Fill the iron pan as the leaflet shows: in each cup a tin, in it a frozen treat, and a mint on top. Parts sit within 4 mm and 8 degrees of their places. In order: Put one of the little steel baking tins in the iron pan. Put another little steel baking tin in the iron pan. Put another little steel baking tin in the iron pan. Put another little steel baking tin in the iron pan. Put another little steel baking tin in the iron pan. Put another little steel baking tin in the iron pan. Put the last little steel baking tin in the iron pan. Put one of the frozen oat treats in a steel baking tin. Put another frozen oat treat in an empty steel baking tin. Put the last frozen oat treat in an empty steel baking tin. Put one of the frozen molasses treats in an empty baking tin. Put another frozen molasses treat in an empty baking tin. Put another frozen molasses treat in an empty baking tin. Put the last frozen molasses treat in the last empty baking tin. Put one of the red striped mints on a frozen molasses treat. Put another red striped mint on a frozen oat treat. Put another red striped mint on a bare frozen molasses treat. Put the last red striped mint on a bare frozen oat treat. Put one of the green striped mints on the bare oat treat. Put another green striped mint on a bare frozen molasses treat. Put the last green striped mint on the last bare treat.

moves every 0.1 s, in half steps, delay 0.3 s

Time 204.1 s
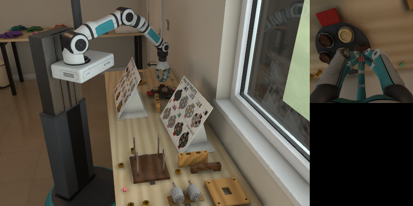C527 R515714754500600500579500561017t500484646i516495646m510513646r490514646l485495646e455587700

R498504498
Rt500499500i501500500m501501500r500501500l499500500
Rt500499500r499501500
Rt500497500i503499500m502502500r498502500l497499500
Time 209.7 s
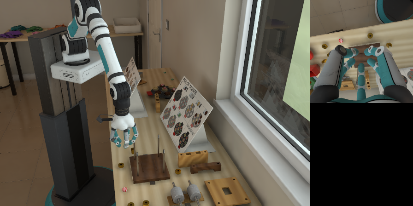C527 R466690516500600501579499561035t500474647i524493647m515520647r485520647l476492646e428559581

R511580441
R514570457
R512550475
R508526490
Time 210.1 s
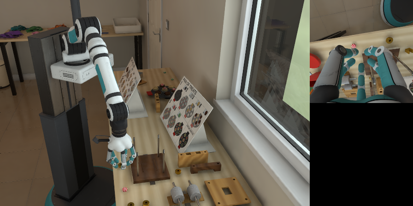C527 R465704498500600501579500561035t500474647i524493647m515520647r485520647l476492646e429579569

R504508497
R502500502
hold
hold
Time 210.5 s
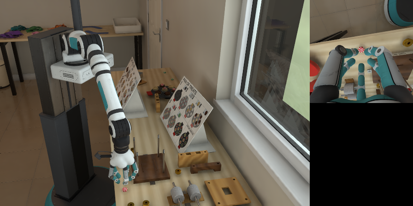C527 R468716491500600501579500561035t500474647i524493647m515520647r485520647l476492646e431593565

hold
hold
R499496506
hold
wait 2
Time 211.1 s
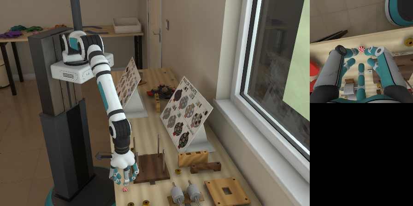C527 R468717491500600500579500561035t500474647i524493647m515520647r485520647l476492646e431594565

R500510502i499500500
R500524502t500504499i494501498m497496498r503496498l505502498
R498540502t500501500i498500500m499499500r501499500l501501500
R498548502t500502499i497501499m498498499r502498499l502501499
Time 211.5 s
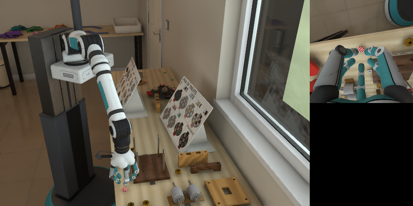C527 R468716491500600500579500561035t500474647i524493647m515520647r485520647l476492646e431593565

R498546502t500504498i494502497m496495497r504495497l506502497
R500536502t500500501i501500501m500500501r500500501l499500501
R500524502t500499501i503499501
R499514504i504499502m502503502
